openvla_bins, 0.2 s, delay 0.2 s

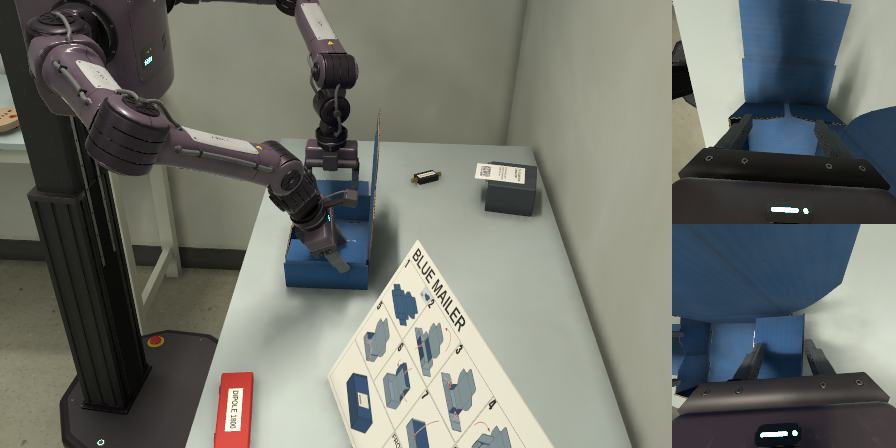R 10 57 1394, 43 56 71, 7 76 -65, 59. L -9 -73 1597, 0 84 55, 100 4 -7, 89. Base. Camera 1702, 0 -84 -55

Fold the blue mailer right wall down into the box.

128 127 129 128 128 128 128 128 128 128 128 128 128 208 128 128 128
